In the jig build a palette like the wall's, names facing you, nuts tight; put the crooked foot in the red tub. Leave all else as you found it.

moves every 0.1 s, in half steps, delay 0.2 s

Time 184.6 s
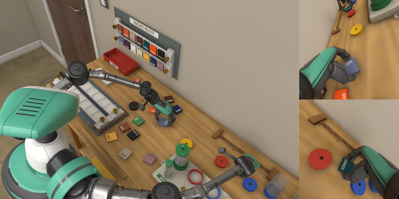C547 R601755379500600499568501573041t515519624i524575625m506576625r490542556l478542551e511702324 L516754449500600500406500534045t515483624i523422625m507422625r490457556l478458551e413691471

R454414521500486500500e490462472 L440414513500534500500
R432430531500478500500 L414438517500548500500e439496543
R415456539498472500500 L394466522500560500500e433508547
R405480544500470502500 L386484524498568502500e433518543
R403494546500468502500 L382496524498570502500
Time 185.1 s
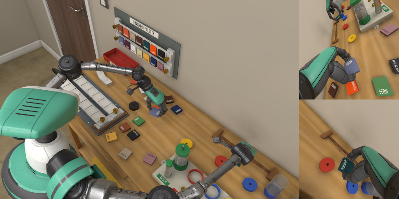C547 R589738385501600499557500582041t515519624i524575625m506576625r490542556l478542551e508694316 L500737452501600501422500563045t515483624i523422625m507422625r490457556l478458551e400688480

R403500546500468502500 L382500526498570502500
R401498548500466500500 L382502526500568502500
R399500546500466502500 L382502524500568502500e444518521
R401500546500466502500 L380500524498570502500e446512517
R403500546500468502500 L380500524498570504500e450508513
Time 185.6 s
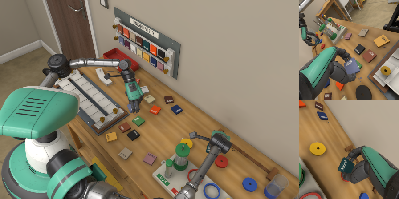C547 R564737397501600499531501595041t515519624i524575625m506576625r490542556l478542551e506696309 L470736458501600501471500596045t515483624i523422625m507422625r490457556l478458551e384695488

R405500546500470502500 L382502524500570504500e450510511
R409500543502470502500 L382500524500568502500e448506509
R425502535502474502500 L382502524500568502500e446506507
R446500525500482502500 L382500526500568502500e444506505
R468504515500490500500 L386500524500566504500e444508503
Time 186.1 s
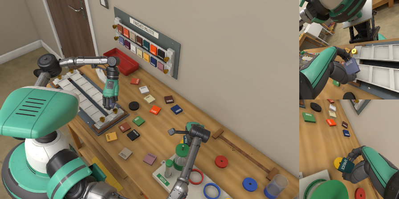C547 R541737408501600500505500600041t515519624i524575625m506576625r490542556l478542551e506695309 L440736465502600501531499595045t515483624i523422625m507422625r490457556l478458551e369696491

R486516504 L394502522500562504500e446508501
R498516500e500500498 L414500517498550502500e452496497
R500510498500500502500 L438500513498536502500e462478493
R500500500e500494500 L464504507500522502500e478478494
L484516502e492492498
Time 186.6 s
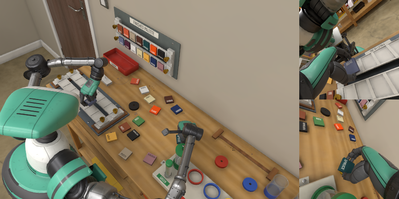C547 R536740410500600499500501600041t515519624i524575625m506576625r490542556l478542551e506695309 L417736470501600500571499570045t515483624i523422625m507422625r490457556l478458551e356696491

L496522500e500502500
Re500500498 L502508502500500502500
hold
L498502498
hold
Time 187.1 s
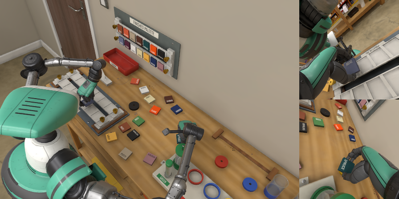C547 R536740410500600499500501600041t515519624i524575625m506576625r490542556l478542551e506696309 L415739470500600500574500567045t515483624i523422625m507422625r490457556l478458551e355695490

hold
Rt503524495i498488498
B500506500
B500516500
B500528499
Rt502522495i499488498m500490497 B500539500
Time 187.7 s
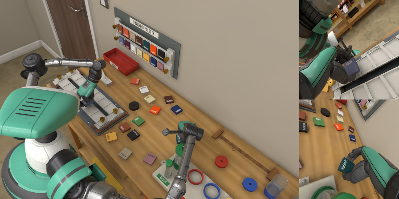C547 R536740410500600500500500600041t516519624i523576625m506575625r490542556l478542551e504696311 L414739471500600500574500567045t515483624i523422625m507422625r490457556l478458551e353695492

B500549500
B500556500
B500561499
B499564499
Rt501521495i499489498 B499564499
